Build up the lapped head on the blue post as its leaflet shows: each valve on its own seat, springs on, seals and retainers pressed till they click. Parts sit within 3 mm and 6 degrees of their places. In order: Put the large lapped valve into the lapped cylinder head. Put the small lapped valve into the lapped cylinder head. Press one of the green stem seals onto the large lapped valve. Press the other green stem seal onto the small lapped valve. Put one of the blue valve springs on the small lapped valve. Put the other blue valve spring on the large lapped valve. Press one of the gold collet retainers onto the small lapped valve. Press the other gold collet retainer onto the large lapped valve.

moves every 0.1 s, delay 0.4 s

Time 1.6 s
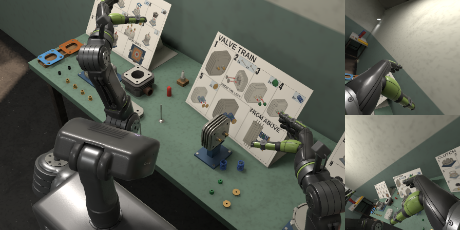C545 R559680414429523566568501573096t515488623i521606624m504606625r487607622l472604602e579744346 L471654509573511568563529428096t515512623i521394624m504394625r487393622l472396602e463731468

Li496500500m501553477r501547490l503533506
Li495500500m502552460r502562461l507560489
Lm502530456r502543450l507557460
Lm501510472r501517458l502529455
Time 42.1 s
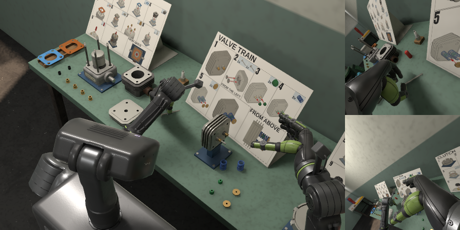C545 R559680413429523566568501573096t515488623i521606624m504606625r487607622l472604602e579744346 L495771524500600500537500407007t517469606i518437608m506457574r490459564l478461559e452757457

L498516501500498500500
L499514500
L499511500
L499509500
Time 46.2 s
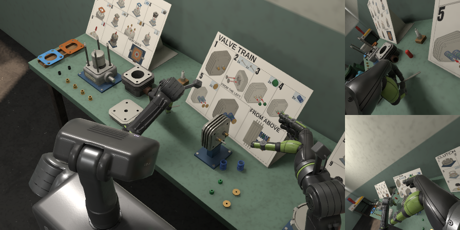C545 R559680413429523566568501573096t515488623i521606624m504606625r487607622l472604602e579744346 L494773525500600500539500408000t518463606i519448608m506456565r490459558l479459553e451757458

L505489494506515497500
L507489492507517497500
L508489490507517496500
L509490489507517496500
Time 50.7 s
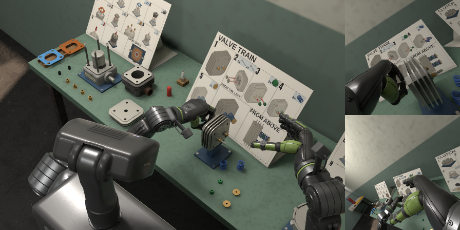C545 R559680413429523566568501573096t515488623i521606624m504606625r487607622l472604602e579744346 L532752490547585521437550440000t518463606i519448608m506455565r490458558l479458552e435769450

Lt500507502i499490500m500501503r500502503l500501502
Lt500503500m500502504r500503504l500502505
Lm500500503r500501506
L498498500i500499500m500500506l500500503
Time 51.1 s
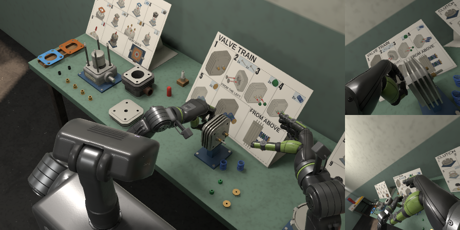C545 R560680413429523566568501573096t515488623i521606624m504606625r487607622l472604602e579744346 L532752490547585521437550440000t518465606i519445608m506455565r490458558l479458552e435769450

L495491499m500500506r500499503l500500502
L492483498r500500502
L492484500498500499500r500500502
L492489502495500499500l501500501
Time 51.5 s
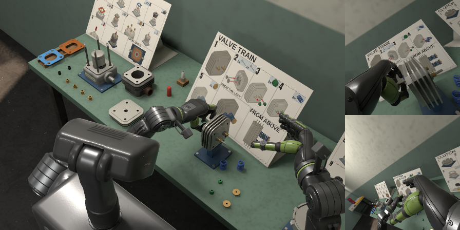C545 R560680413429523566568501573096t515488623i521606624m504606625r487607622l472604602e579744346 L532752490547585521437550440007t518469607i518437608m506457568r490460562l478460557e435769450

L492494506491500497500
L491498508488500496500l500501501
L490500510486499495500
L489500510485499495500
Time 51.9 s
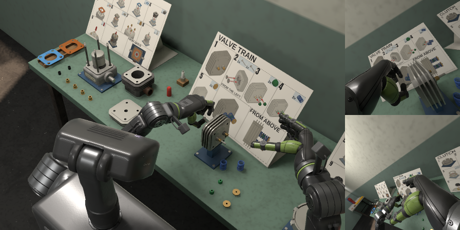C545 R559680413429523566568501573096t515488623i521606624m504606625r487607622l472604602e579744346 L529747490548586519437549439007t518469606i518437608m506457574r490460566l478460559e435767452

L489500510484499495500
L490500511484500494500
L490500510485500494500
L491500509487499495500
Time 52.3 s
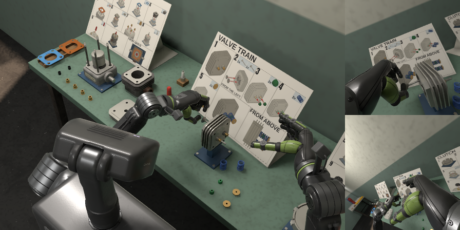C545 R560680413429523566568501573096t515488623i521606624m504606625r487607622l472604602e579744346 L526747493552585506440542432007t518469606i518437608m506457574r490460566l478461560e433766453

L493500507490499497500
L495500505493500498500
L497499502496500499500
hold
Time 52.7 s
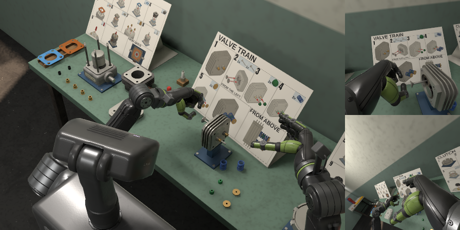C545 R559680413429523566568501573096t515488623i521606624m504606625r487607622l472604602e579744346 L522747497560579485444528422007t518469606i518437608m506457574r490460566l478461560e432766453

hold
Lt504499501i499497501m500500501
Lt524487502i498481509m499499514r500501505l501500501
Lt542469495i498451507m497470546r498491535l500500514
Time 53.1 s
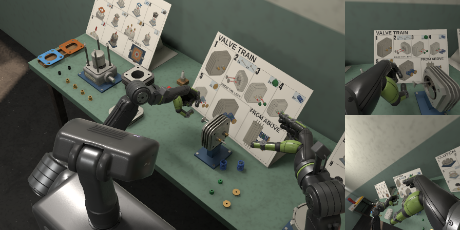C545 R559680413429523566568501573096t515488623i521606624m504606625r487607622l472604602e579744346 L521747498562575478445523420007t518469606i518437608m506457574r490460566l478461560e431765454

Lt542453482i506433493m497418544r493449554l493477540
Lt522447470i507444481m499399514r493405531l480435536
Lt497455471i509470482m501425485r495412500l479423512
Li506489489l487442486
Lt493490493i503500500m500494495l497477486
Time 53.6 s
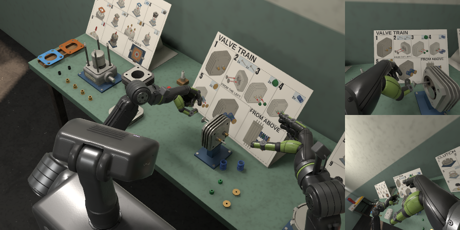C545 R559680413429523566568501573096t515488623i521606624m504606625r487607622l472604602e579744346 L521747498562575479445523420007t533463609i516425615m506457584r490461570l479461561e432765454

Lt496506505i495521518m499520512r500505503l501494495
Lt493522512i491556530m499567515r502544516l503520512
Lt483536512i492581523m501596483r505586496l511558512
Lt472545501i497567508m503576457r506584459l517576481
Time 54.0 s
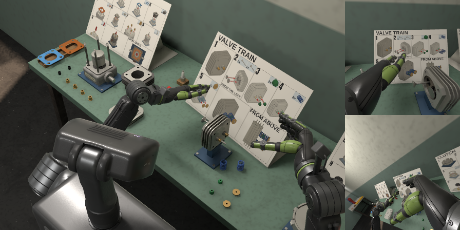C545 R559680413429523566568501573096t515488623i521606624m504606625r487607622l472604602e579744346 L521747498562575479445523420031t564403578i524359600m504355610r483368609l459393598e432765454

Lt472538495i501542497m502535457r505548447l514555459
Lt481523496r502512465l510521462
Lt491510498i501507498m500502493
Lt497502498i500502500m500500495l501500495
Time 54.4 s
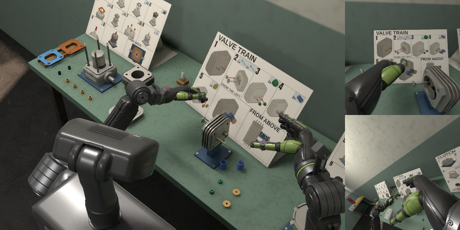C545 R559680413429523566568501573096t515488623i521606624m504606625r487607622l472604602e579744346 L521747498562575479445523420000t550418587i517410628m504422621r485412620l464406603e431765454

L499500499498500499500t498501499i500501500
L500502499495500498500t499501498
L501504499492500497500
L501505499490499497500
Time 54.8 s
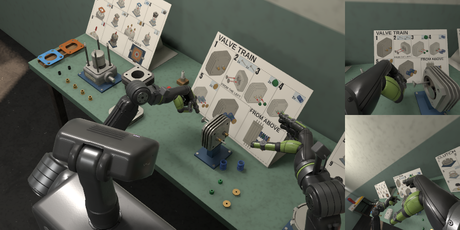C545 R559680413429523566568501573096t515488623i521606624m504606625r487607622l472604602e579744346 L521747498562575479445523420000t523454583i517451625m506457578r490460567l478461562e431765454

L501505498489499496500
L501505498489500496500
L501505498489500496500
L501505498489499496500
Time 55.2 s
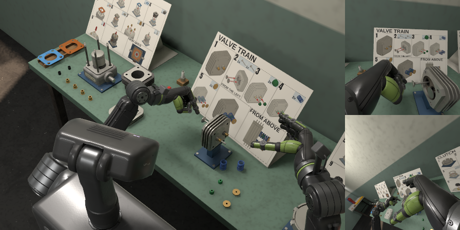C545 R559680413429523566568501573096t515488623i521606624m504606625r487607622l472604602e579744346 L521748498564572474445519418000t521456581i517452625m506456574r490460566l478461560e432766453

L502505497490499497500
L503503496493500498500
L505501493496500498500
L508499491498500499500
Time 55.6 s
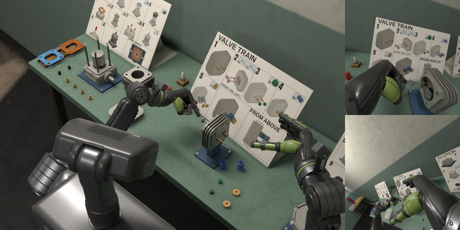C545 R559680413429523566568501573096t515488623i521606624m504606625r487607622l472604602e579744346 L522750497567565464447509416000t521456580i517452625m506456574r490460566l478461560e433768451

L512497487
L515496484
L516497484
L515498485
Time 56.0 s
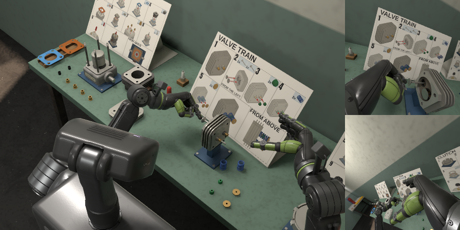C545 R559680413429523566568501573096t515488623i521606624m504606625r487607622l472604602e579744346 L523752496570557457447500415000t521456580i517452625m506456574r490460566l478461560e435769450

L511499488
L507499491
L503499494
L501499497
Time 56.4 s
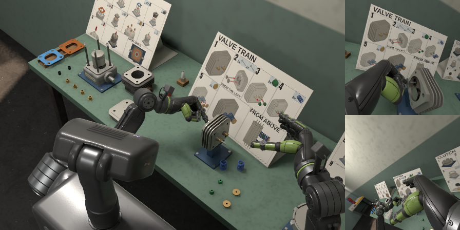C545 R559680413429523566568501573096t515488623i521606624m504606625r487607622l472604602e579744346 L529751490570556456447499415000t521456580i517452625m506456574r490460566l478461560e438770448

hold
hold
hold
Rm500499500
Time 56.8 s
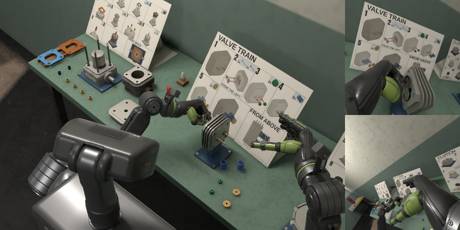C545 R560680413429523566568501573096t515488623i521606624m504606625r487607622l472604602e579744346 L533751486570556456448500415000t521456580i517452625m506456574r490460566l478461560e441770446

Ri498500500m500485500r500492501l500499501
Ri496500500m500453485r500462496l502480507
Ri495500500m501445465r502437471l505448498
Rm502459453r502447450l507438471
Ri498500500m502483465r502475452l505460452 Li499500500
Rl502487464
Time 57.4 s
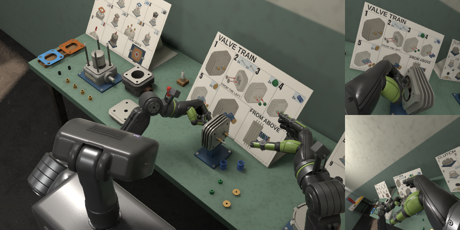C545 R559680413429523566568501573096t515488623i521606624m504605625r487606622l472604602e579744346 L533751486571556456448500415000t521456580i517452625m506456574r490460566l478461560e441771446

Rm501499495r501500492l500500483
Rr501500498
R499503500499499498500t500511501i500489501m500500499r500500498l501501497 L497499500
R497510502498498494500 L491499502
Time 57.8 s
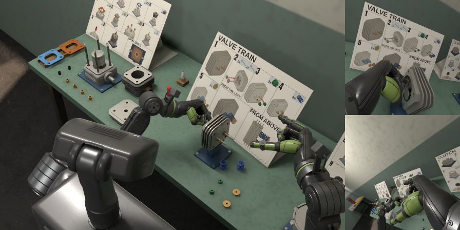C545 R559680413429523566568501573072t515488623i516604624m505546584r489541583l478542588e579744346 L533751486571556456448500415000t521456580i517452625m506456574r490460566l478461560e441771446

R494518505497496490500t500513501i500487500 L484500499
R491524508496495486500t500510497i499487489 L480500490
R489528509495494483500t500511490i500486484 L484499485i500501500
R490529509494494482500t501513483i501489485 L493499486
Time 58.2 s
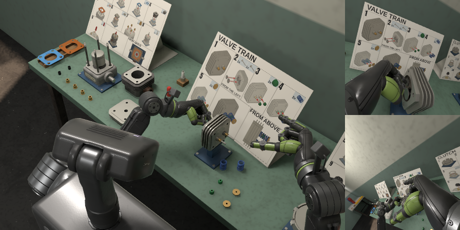C545 R559680413429523566568501573071t515488623i515605624m507544575r490540567l478538561e579744346 L533751486571556456448500415000t521456580i517452625m506456574r490460566l478461560e441770446

R491530509494494482500i502490492 L501499490
R490531509494493483500t501511491i502490497 L505499492i500499500
R489530509494493483500t501510497i501494500 L504499495
R489530509495494482500t500505499i500497499 L501499497i500501500
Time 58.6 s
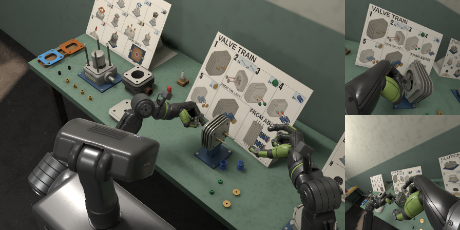C545 R556692416430541559562493578040t515507621i515581615m506544574r490540566l479539560e578746344 L526751483570556456448500415000t521456580i517452625m506456574r490460566l478461560e435773444

R489530509495494482500t500508497i501489496m500500498r500500498l500500498e497504502 Li500500501
R490530508494494483500t500500499i500499500m499500500r501500500l500499500
R490530509494494483500t500501500m500500501r500500501 Li500499500
R489531509495494483500r500500501l500500501
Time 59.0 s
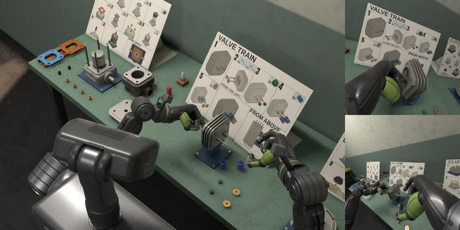C545 R553704420437560549552487584023t517519607i517570607m506544574r490540566l479539560e578747343 L527751480570556456448499415000t521456580i517453624m506456574r490460566l478461560e435773443

R488531509495493483500
R489531508494493483500
R489530508495494482500
R489531509495494482500 Li499497501
